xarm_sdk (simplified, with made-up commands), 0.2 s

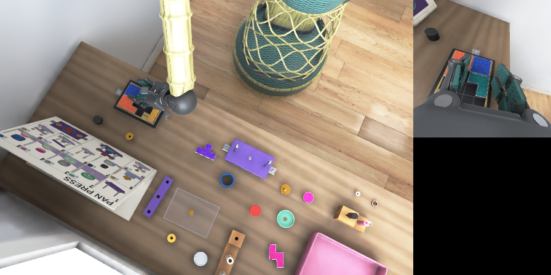R 726 -499 853, -15 -78 -61, -98 19 0, 54. Camera 1055 -162 1933, -21 -6 -98, -28 96 0
arm.set_servo_cartesian([725.7, -499.3, 852.8, 179.9, -52.1, -100.7])
arm.set_gripper_position(410)

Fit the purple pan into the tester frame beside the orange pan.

arm.set_servo_cartesian([727.8, -494.5, 880.1, 180.2, -52.0, -98.2])
arm.set_gripper_position(523)
